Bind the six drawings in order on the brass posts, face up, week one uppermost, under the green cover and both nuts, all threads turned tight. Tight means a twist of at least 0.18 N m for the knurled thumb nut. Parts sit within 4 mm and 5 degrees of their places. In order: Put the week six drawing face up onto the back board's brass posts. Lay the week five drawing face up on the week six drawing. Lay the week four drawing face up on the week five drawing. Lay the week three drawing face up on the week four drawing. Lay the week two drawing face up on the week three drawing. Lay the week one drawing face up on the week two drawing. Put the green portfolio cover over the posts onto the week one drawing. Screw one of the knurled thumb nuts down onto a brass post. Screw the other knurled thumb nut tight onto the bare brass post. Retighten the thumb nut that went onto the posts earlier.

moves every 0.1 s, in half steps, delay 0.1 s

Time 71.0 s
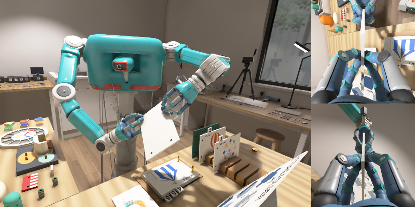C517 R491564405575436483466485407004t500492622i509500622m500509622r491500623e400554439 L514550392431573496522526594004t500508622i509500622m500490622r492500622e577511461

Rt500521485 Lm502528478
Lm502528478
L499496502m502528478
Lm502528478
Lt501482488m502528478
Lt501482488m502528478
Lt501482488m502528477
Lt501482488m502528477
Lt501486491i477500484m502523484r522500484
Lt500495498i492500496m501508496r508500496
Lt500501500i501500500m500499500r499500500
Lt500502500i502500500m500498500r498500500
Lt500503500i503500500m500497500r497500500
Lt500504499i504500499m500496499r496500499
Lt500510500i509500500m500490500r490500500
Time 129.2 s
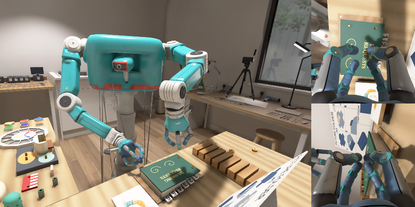C517 R490603397564502424547577542014t500486622i513500621m500513621r487500621e395568458 L528582392519597518598482493026t500520623i520500623m500480623r480500623e548510445

Rt500498501
R499490502m500502501 L517502507499488502500t500508500i508500500m500491500r492500500
R499480502r499500500 L550508517497466505500r491500500e550500517
R501468503 L581514527496448507500e577502529
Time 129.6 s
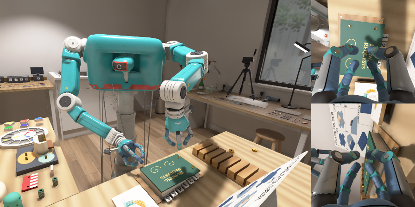C517 R490602397564502424547577542020t500483623i517500623m500516623r484500623e394568458 L530583393517597518599483500033t500523623i523500623m500477623r478500623e553510447

R503454504 L601518533498436508500t500503500i504500500e587506542
R499454502 L609520538500430509500
R498460499 L610518541501428507500
R500474500 L609518543503430504500
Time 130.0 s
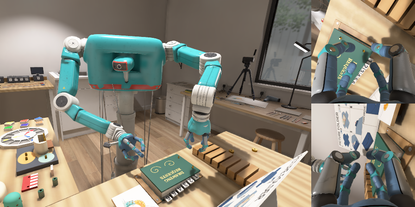C517 R490594397564502424547577542020t500483623i517500623m500517623r483500623e390568457 L553587401501598522587489548043t500528623i528500623m500472623r472500623e571512457

L609516543503432502500
L609516543504434500500e549506543
R499496502 L610514545505436498500e543502542
Re499496493 L608512549506438497500e537506541
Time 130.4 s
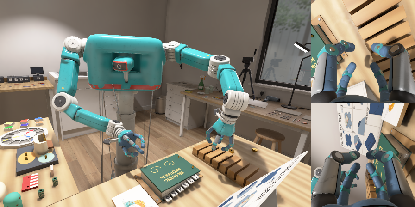C517 R490592397564502423547577542020t500483623i517500623m500517623r483500623e390568457 L574591409490597522557488581043t500528623i528500623m500472623r471500623e581513465

L605512550506440494500e533506539
L604512551503442490500
L605510554501444489500
L603506558498448487500
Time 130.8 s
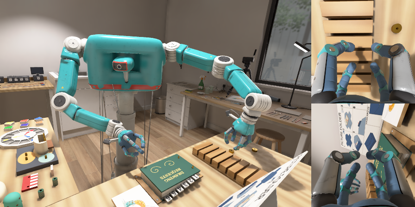C517 R490592397564502424547577542020t500483623i517500623m500517623r483500623e390568456 L597594420484597519513483598043t500528623i528500623m500471623r471500623e589514474

R501498503 L601504561495450484500
L598506562494452483500
L598506562492452482500e528490552
L595508560491454483500e522492542
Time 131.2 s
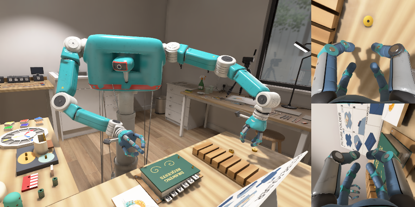C517 R490592397564502423547577542020t500483623i517500623m500517623r483500623e390568456 L623597434490599510468488594043t500528623i528500623m500471623r471500623e598513489

L590512557490456485500
L576518549491462488500
L554522535493474492500
L532518520496486495500
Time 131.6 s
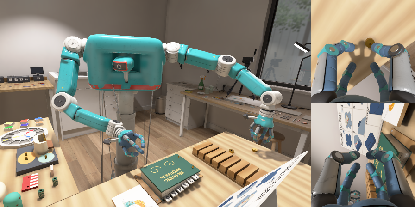C517 R490592397564502424547577542020t500483623i517500623m500517623r483500623e390568456 L640599445498600502442498581043t500528623i528500623m500471623r471500623e600514494

L511508509498494499500
hold
hold
L493510501
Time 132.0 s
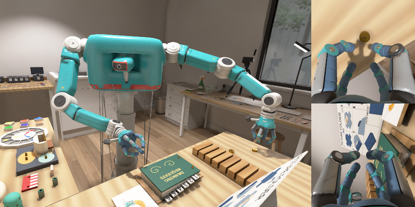C517 R490592397564502424547577542020t500483623i517500623m500517623r483500623e390568456 L644602448500600500436500577043t500528623i528500623m500471623r471500623e599517494

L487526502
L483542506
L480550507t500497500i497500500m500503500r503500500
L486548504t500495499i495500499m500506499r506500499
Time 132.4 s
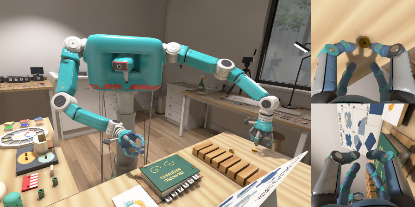C517 R490592397564502423547577542020t500483623i517500623m500517623r483500623e390568456 L641609448500600500437500577043t500528623i528500623m500471623r471500623e598522494

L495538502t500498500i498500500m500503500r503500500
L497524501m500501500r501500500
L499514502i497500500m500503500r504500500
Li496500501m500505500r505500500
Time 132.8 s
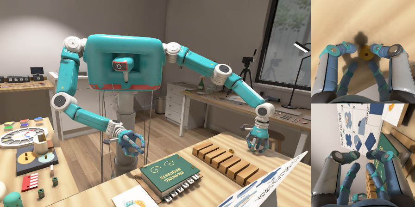C517 R490592397564502423547577542020t500483623i517500623m500517623r483500623e390568456 L640617448500600500436500577038t500526623i526500623m500475623r475500623e595527491

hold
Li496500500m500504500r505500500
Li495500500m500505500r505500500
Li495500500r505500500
